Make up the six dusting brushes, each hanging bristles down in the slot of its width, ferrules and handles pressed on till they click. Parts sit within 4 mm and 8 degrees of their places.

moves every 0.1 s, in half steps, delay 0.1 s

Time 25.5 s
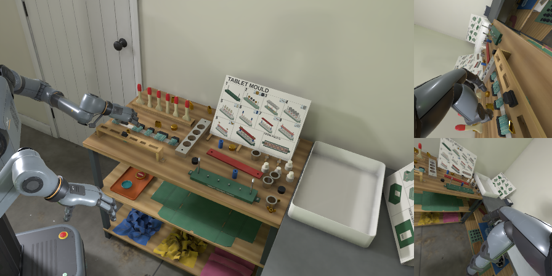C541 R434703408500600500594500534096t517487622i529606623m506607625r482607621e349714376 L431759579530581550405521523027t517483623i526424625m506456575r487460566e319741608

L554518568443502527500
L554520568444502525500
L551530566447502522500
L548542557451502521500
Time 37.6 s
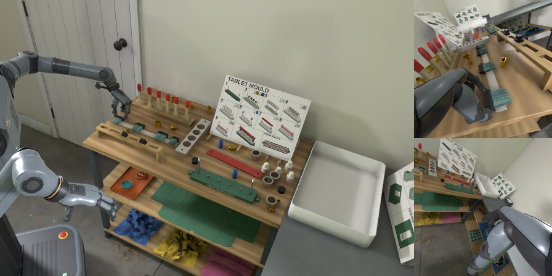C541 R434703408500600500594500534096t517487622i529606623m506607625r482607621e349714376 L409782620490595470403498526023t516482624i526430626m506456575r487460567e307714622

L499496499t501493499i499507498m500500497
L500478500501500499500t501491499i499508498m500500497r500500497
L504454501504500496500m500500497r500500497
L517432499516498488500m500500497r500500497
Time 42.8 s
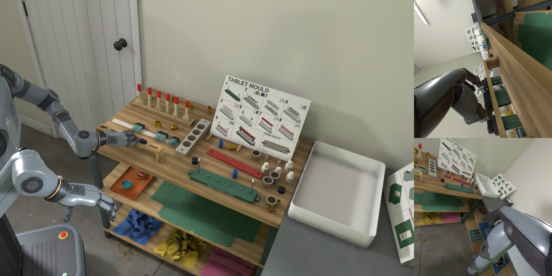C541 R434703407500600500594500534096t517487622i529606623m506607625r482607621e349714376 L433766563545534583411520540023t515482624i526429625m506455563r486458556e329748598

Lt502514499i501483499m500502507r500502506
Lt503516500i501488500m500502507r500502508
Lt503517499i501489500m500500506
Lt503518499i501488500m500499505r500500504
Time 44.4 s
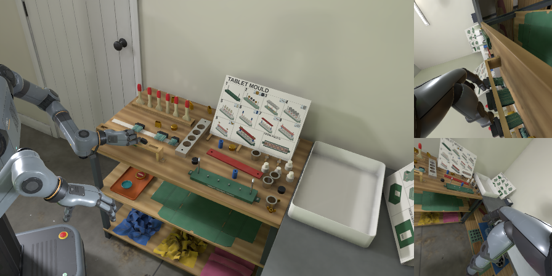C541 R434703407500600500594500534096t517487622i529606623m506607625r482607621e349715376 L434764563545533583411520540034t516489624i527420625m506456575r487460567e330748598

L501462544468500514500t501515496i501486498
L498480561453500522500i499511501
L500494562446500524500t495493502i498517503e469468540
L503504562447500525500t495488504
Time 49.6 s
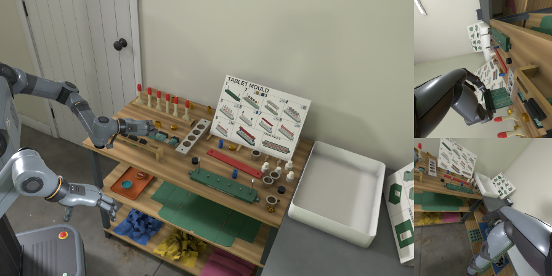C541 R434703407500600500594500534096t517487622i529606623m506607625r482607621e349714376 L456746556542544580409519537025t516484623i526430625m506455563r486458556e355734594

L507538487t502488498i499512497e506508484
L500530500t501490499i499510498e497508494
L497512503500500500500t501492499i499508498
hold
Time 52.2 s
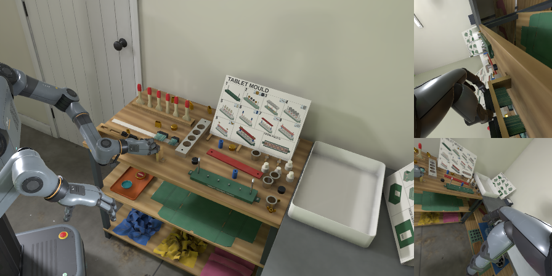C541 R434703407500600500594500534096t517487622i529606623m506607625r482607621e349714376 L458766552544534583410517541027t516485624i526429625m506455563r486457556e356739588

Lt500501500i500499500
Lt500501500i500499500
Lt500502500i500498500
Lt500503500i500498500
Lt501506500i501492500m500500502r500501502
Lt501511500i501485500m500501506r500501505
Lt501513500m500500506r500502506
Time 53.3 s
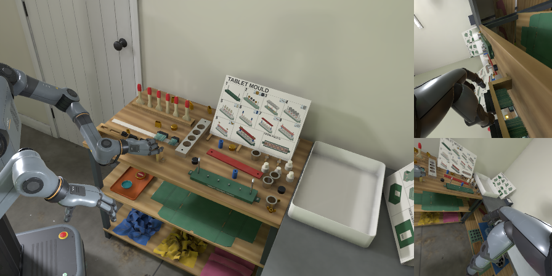C541 R434703407500600500594500534096t517487622i529606623m506607625r482607621e349714376 L459766551545534583411516542041t516492624i527412625m506456571r487460564e357739587

Lt502515498m500500501
Lt502516498m500500501
R499498504
L495498506t502517498
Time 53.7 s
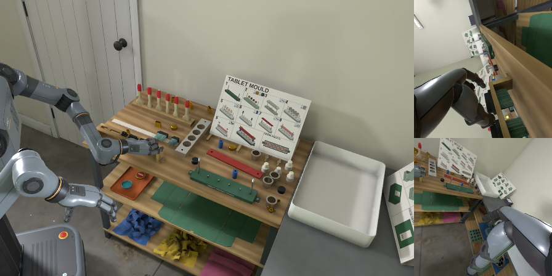C541 R434703407500600500594500534096t517487622i529606623m506607625r482607621e349714376 L459765551545533583411516542042t516493624i527412625m506456574r487460566e357739587

L493480507t502518497e502490510
L495462512496498502500t502518497e501484517
L500460527481498509500t502516497
R497498500 L503468547465498517500
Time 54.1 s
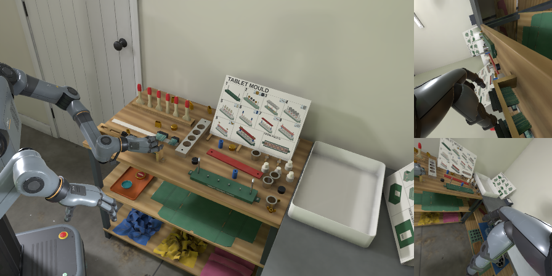C541 R435703408500600500594500534096t517487622i529606623m506607625r482607621e349714376 L459761552544535583410516541047t520498624i527412625m506456575r487460566e357737589

R497498500 L508482556454500520500t498497500
L511500559450500522500t498487502
L513508560450500522500t498486502
R500500497 L513510560449500523500
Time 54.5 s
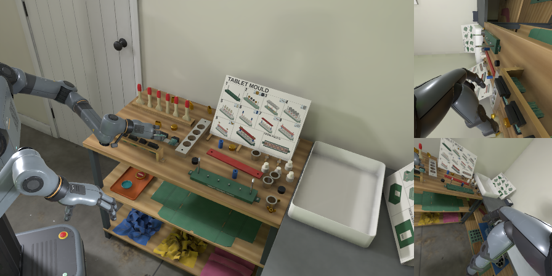C541 R434703408500600500594500534096t517487622i529606623m506607625r482607621e349714376 L460759563537563568408515536054t518504622i527412625m506456575r487460566e352734597

L511508562449502523500e485474535
L511510562449500523500e487470532
R499500501 L510510563450500522500
R501500501 L510512566449500523500
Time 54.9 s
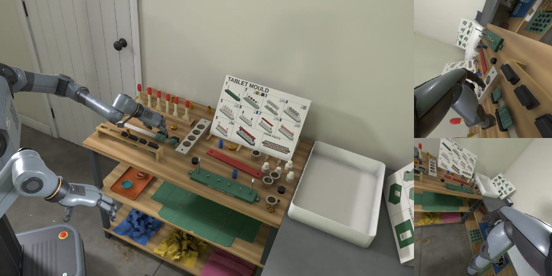C541 R434703407500600500594500534096t517487622i529606623m506607625r482607621e349715376 L462761573525587543406511533045t517496623i527412625m506456575r487460566e349730603

L511514565449500523500
L511516562450500522500
L511528556453500522500
L511540548458500519500
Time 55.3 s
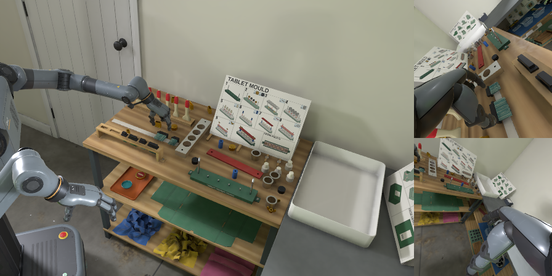C541 R434703407500600500594500534096t517487622i529606623m506607625r482607621e349714376 L465765587506600504405505530045t517496623i527412625m506456575r487460566e351724606

L506546529474500511500
L499544510
R497500500 L499528501
hold
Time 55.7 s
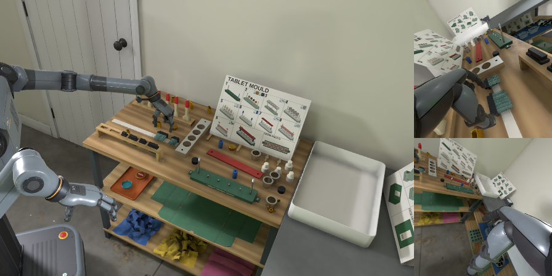C541 R435703407500600500594500534096t517487622i529606623m506607625r482607621e349714376 L466774593497599484405502530045t517496623i527412625m506456575r487460566e356723602

L500500500500500500500
hold
hold
L500516497t500498500i500503500
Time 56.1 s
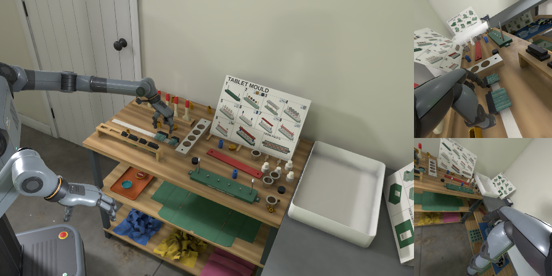C541 R434703407500600500594500534096t517487622i529606623m506607625r482607621e349714376 L466775593497599484404502529045t517496623i527412625m506456575r487460566e356724601

L497530497500498500500t500495500i499505500
L499530499
L499520501t500496500i499505500
L500512500t500497500i499505500
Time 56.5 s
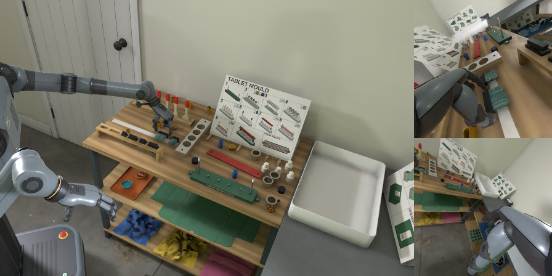C541 R434703407500600500594500534096t517487622i529606623m506607625r482607621e349714376 L466779593497599484404502529040t517493623i527416625m506456575r487460566e356725600

Lt500497500i499505500
Lt500501500i500501500
Lt501494500i500507499m500500499r500500499
Lt501486499i499514498m500500497r500500497
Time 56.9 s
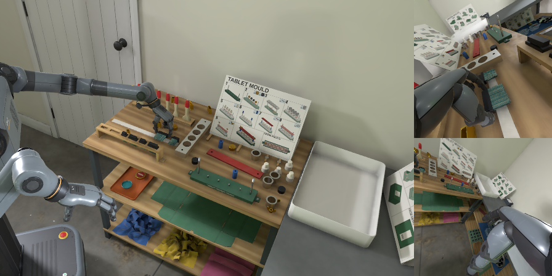C541 R434703408500600500594500534096t517487622i529606623m506607625r482607621e349714376 L466781593497599484404502529036t517491623i527420625m506456575r487460566e357726600

Lt501480498i498519497
Lm500500497r500500497
L499496499t502480497i498519496m500500497r500500497
L500476500i499520496m500500497
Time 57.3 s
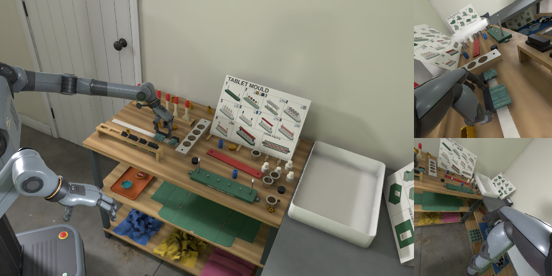C541 R434703408500600500594500534096t517487622i529606623m506607625r482607621e349714376 L466781593497599484404502529028t515485623i526425625m506456571r487460563e357726600

L500452500506500497500t503480497m500500497r500500497
L503424503516500485500t504480497m500500497
L501410501524498473500m500500497r500499497
L494416497534498466500
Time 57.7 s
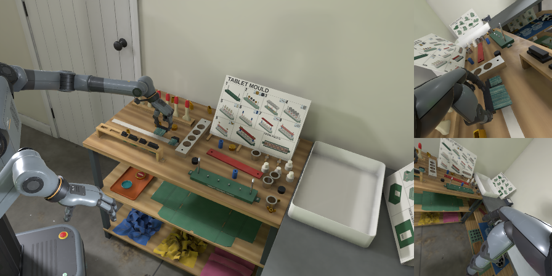C541 R434703407500600500594500534096t517487622i529606623m506607625r482607621e349714376 L466770593504600492404507529028t515485623i526426625m506456567r487460559e354724603

L483432489541498464500m500500497r500499498
L470444483544496464500
L458448475544494464500
L439452466547492467500m500499499r500499499
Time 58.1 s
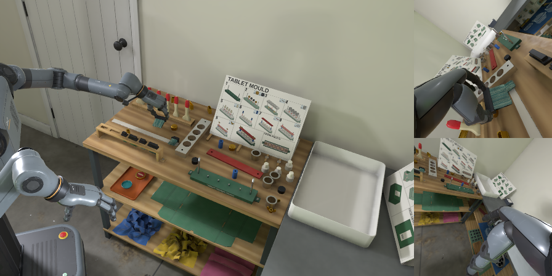C541 R434703408500600500594500534096t517487622i529606623m506607625r482607621e349714376 L462755592530593521408523530028t515485623i526426625m506456564r487458557e341726610

L423454459550490470500
L413458459550488472500
L409464457550488472500
L403474458550488475500
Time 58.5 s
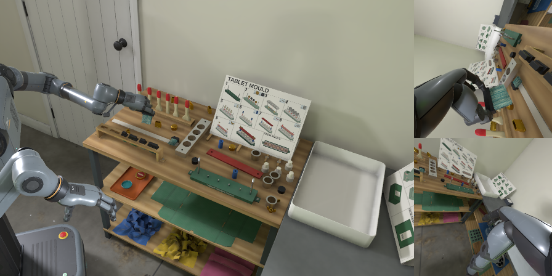C541 R434703408500600500594500534096t517487622i529606623m506607625r482607621e349714376 L448745586545574550411532533029t515485623i526426625m506455563r486458556e327734611

L395484458553486481500t505479497e450522492
L391502462555488491500e455512496
L391520465555488499500e459510498
L404536472554490503500
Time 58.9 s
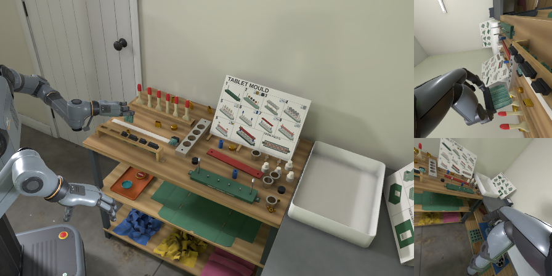C541 R434703407500600500594500534096t517487622i529606623m506607625r482607621e349714376 L427740578549543576413532538029t516485624i526425625m506455563r486458556e316738610

L424546476548494504500
L456554486531496501500
L481552497513498501500
L496534502
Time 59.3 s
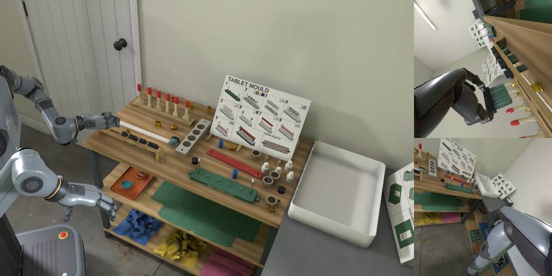C541 R434703408500600500594500534096t517487622i529606623m506607625r482607621e349715376 L410750574545516588411519542029t516485624i526425625m506455563r486458556e309740609

hold
hold
hold
L500508500499502504500
L500516503498504509500
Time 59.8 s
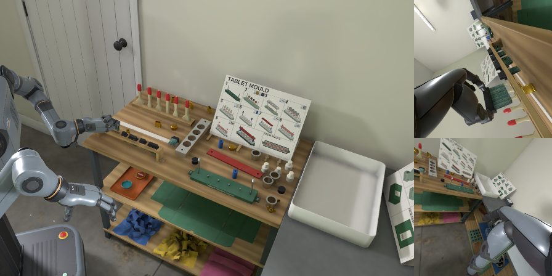C541 R434703407500600500594500534096t517487622i529606623m506607625r482607621e349715376 L410752574545516588411519542029t516485624i526425625m506455563r486458556e308741608

L499518501
L500514500
L500516500
L500518500
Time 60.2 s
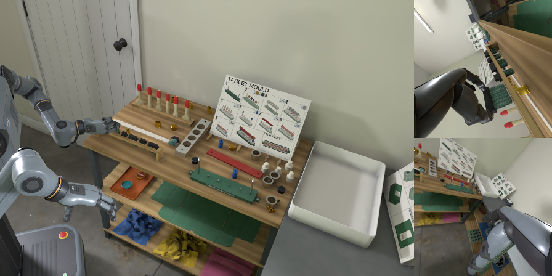C541 R434703408500600500594500534096t517487622i529606623m506607625r482607621e349715376 L410756574546518587411516544029t516485624i526425625m506455563r486458556e307741608

L500512500
L500504500
hold
hold
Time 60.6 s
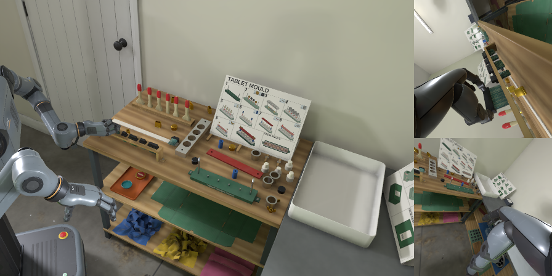C541 R434703408500600500594500534096t517487622i529606623m506607625r482607621e349715376 L410758574546519587411516543029t516485624i526425625m506455563r486458556e307741608

L500514500e503496503
L500530500
L500534500
L499530501
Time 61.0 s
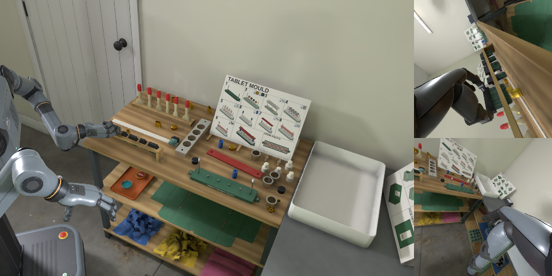C541 R434703407500600500594500534096t517487622i529606623m506607625r482607621e349714376 L410762574546518587411516543029t517485624i526425625m506455563r486458556e308741608

L500518500
L499512499
hold
L500502500
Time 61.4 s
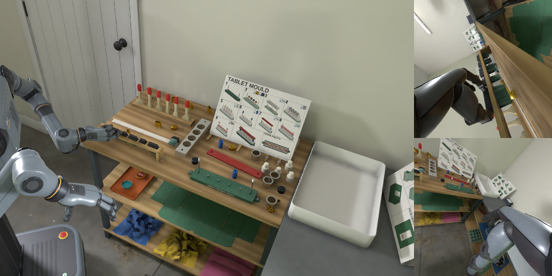C541 R434703407500600500594500534096t517487622i529606623m506607625r482607621e349714376 L410766574546518587411516543029t516485624i526425625m506455563r486458556e307742607

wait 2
Lt502490499i499510498
Lt500499500i500501500
Lt500501500i500499500
Lt500501500i500498500
Lt500502500i500498500
Lt500503500i500498500
Lt501506500i501493500m500501504r500501504
Li501493500m500502507r500502506
Lt501502500i501494500m500502507r500502508
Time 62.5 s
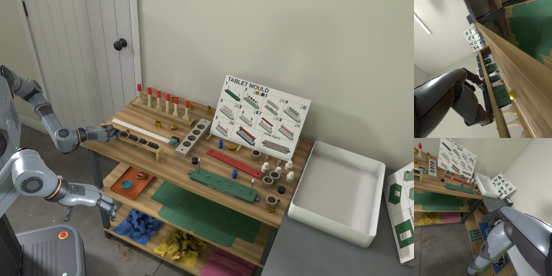C541 R434703407500600500594500534096t517487622i529606623m506607625r482607621e349714376 L410766574546519587411516543034t515489624i526421625m506455563r486458556e307742607

Lt500499500m500500506
Lt500498500m500499505r500500504
Li500497499
Lm500500502
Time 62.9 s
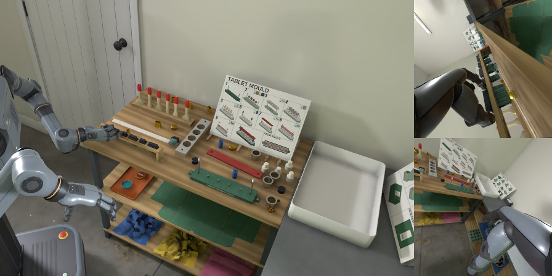C541 R434703408500600500594500534096t517487622i529606623m506607625r482607621e349714376 L410766574546519587411516543038t516491624i527417625m506456573r487460565e307742607

L500498500r500500501
L503484500
L507458501499500501500
L527448506486498506500i500500501
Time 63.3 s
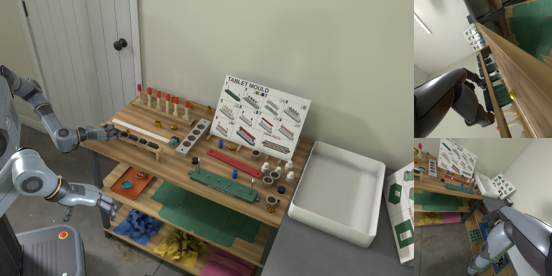C541 R434703408500600500594500534096t517487622i529606623m506607625r482607621e349714376 L410765574546519587411516543039t517491624i527415624m506456575r487460567e307742607

L560456512465498514500i500502501e538496505
L583470516453498519500i500503501e555498502
L593484517449498521500e561500496
L583494516453498519500i500501500e556498495
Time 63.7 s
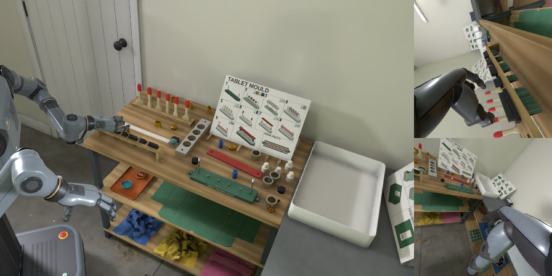C541 R434703407500600500594500534096t517487622i529606623m506607625r482607621e349715376 L421757576542540581409516539038t517491624i527416625m506456575r487460567e315741608

L560496512462500514500
L537498507476500508500
L516498504489500503500
hold
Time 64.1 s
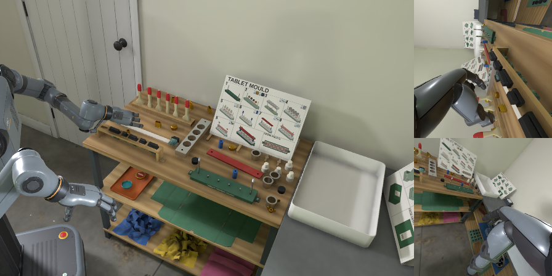C541 R434703407500600500594500534096t517487622i529606623m506607625r482607621e349715376 L434756578535565567407515534037t517491624i527417625m506456575r487460567e324741607

hold
hold
L520504505490500505500t500497500i499504500
L544508511476498511500
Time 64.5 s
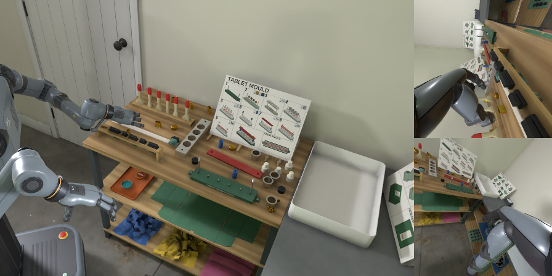C541 R434703408500600500594500534096t517487622i529606623m506607625r482607621e349715376 L435756578535566566407515534037t517491624i527417625m506456575r487460567e324741607

L569512517463498517500t500497500
L587516520451498521500t500499500i500502500
L597516524444498522500t500493500i499508499m500500498r500500498
L602516525442498522500t500501500i500501500m500500501r500501500
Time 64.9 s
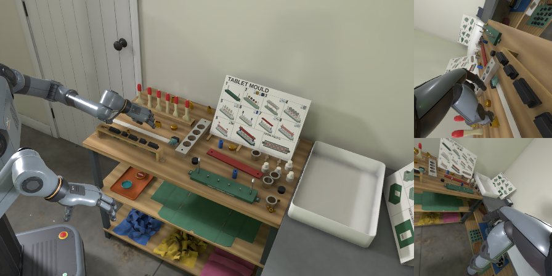C541 R434703408500600500594500534096t517487622i529606623m506607625r482607621e349715376 L451760580523587543405511529032t517487624i526421625m506456575r487460567e335739604

L603516527442498522500t500500499i500498500m500500501r500500501
L599516525444498522500t500502500m500500501r500500501
L580520519455498516500
L562524516465498511500
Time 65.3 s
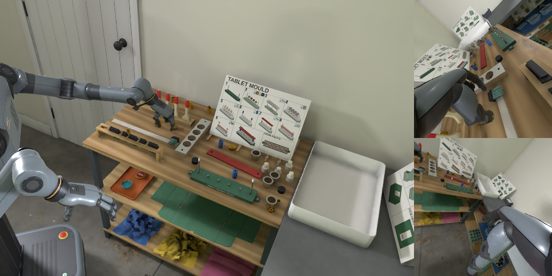C541 R434703408501600500594500534096t517487622i529606623m506607625r482607621e349715376 L472765584506600504403504524031t517487623i526421625m506456575r487460567e355731597

L553526516469498510500
L539532511478498507500
L522544506489498503500
L507542504496500502500
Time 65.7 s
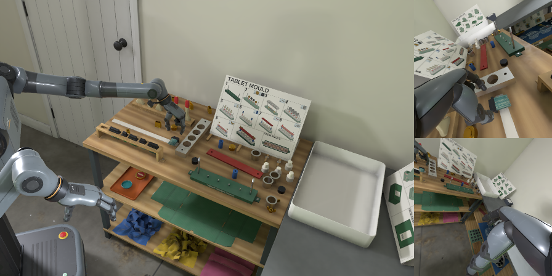C541 R434703408500600500594500534096t517487622i529606623m506607625r482607621e349715376 L481771585498599484403502523031t517487624i526421625m506456575r487460567e370721586

L503520503
hold
hold
hold
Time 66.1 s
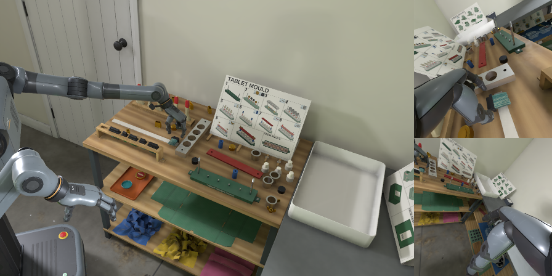C541 R434703408500600500594500534096t517487622i529606623m506607625r482607621e349715376 L482775585498599483403502523031t517487624i526421625m506456575r487460567e374719582

L499516501t500494500i499505500
L497530500
L497530500t500494500i499505500
L500520500501500499500t500495500i499506500
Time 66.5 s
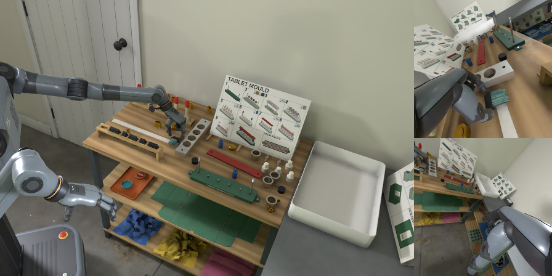C541 R434703408500600500594500534096t517487622i529606623m506607625r482607621e349715376 L482779585498599483403502523025t517482624i526425625m506456575r487460567e374719581

L500510500t500496500i499506500
Lt500496500i499506500
Lt500495500i499506500
Lt501499500i500502500
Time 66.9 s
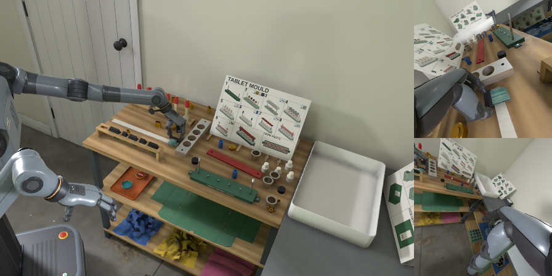C541 R434703408500600500594500534096t517487622i529606623m506607625r482607621e349715376 L482781585499599484403503523018t516478624i525431625m506456575r487460567e374720580

Lt501495499i499507498m500500499r500500499
Lt501489497i499512496m500500497r500500497
Lt502485496i499515495
L500496500t501488497i499511497m500500497r500500497
L500476500t502493499i500506499m500500497r500500497
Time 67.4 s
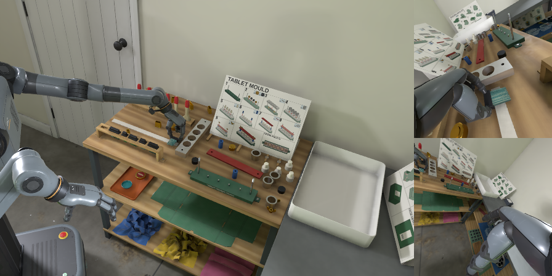C541 R434703408500600500594500534096t517487622i529606623m506607625r482607621e349715376 L482781585499599484403502523015t516476623i525434625m506456573r487460564e374720580

L496456499503500500500m500500497r500500497
L483444498508500497500m500500497r500500497
L469438496514500494500i499508498m500500497r500500497e443544551
L456440495518500492500t502491498i499510497m500500497e438548544
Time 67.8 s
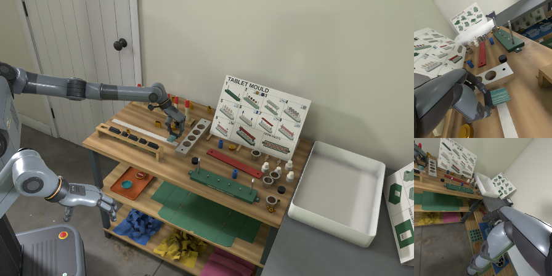C541 R434703407500600500594500534096t517487622i529606623m506607625r482607621e349715376 L481775585499599485403502523015t516476623i525433625m506456569r487460561e369723586

L437450491528500487500t502489498i499511497m500500497r500499498e425562534
L422464488536500484500t502487497i499513496m500500497r500499498e412566531
L407470488543500480500t502485497i499514496e401558531
L396474486547500478500t503484496i499515495m500499498r500499499
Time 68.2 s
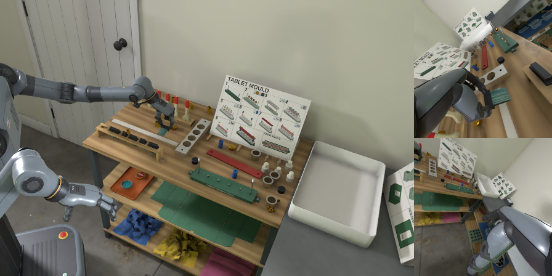C541 R434703408500600500594500534096t517487622i529606623m506607625r482607621e349714376 L468762585510599507403508523015t516476623i525434625m506456565r487459558e353736595

L389474485550500478500
L389474485553498478500r500498499
L390476486553498478500
L390478486553500478500
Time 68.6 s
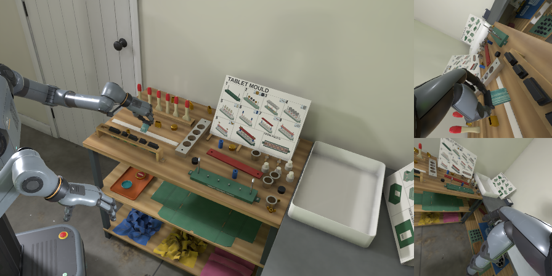C541 R434703408500600500594500534096t517487622i529606623m506607625r482607621e349714376 L445756583527587542405516526015t515476623i525434625m506455563r487458557e331744601

L390478486553500478500
L389478488553498478500
L391478489553498478500
L392480491553498478500e404474513
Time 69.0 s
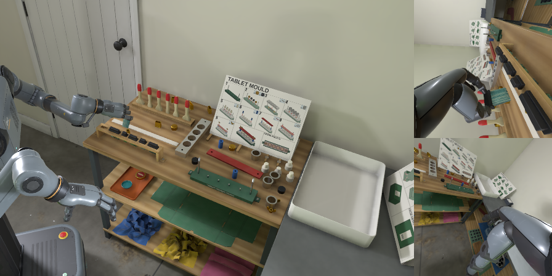C541 R434703408500600500594500534096t517487622i529606623m506607625r482607621e349714376 L422750582540560570408522533015t516476623i525434625m506455563r486457556e308746603

L399490492550498478500e413466512
L406508493549498479500e420462508
L430526493535498486500e445472501
L464542497520500493500
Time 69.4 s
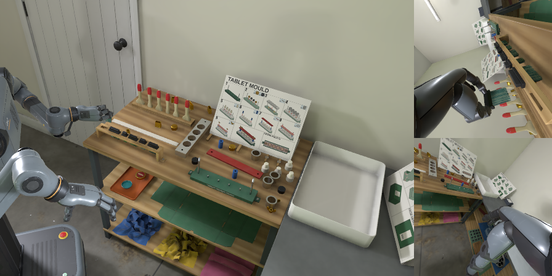C541 R434703408500600500594500534096t517487622i529606623m506607625r482607621e349714376 L400746581546524586412525540015t516476623i525434625m506455563r486457556e289739606

L492538500
L501520501
L501506501
Lt503490498i499510497
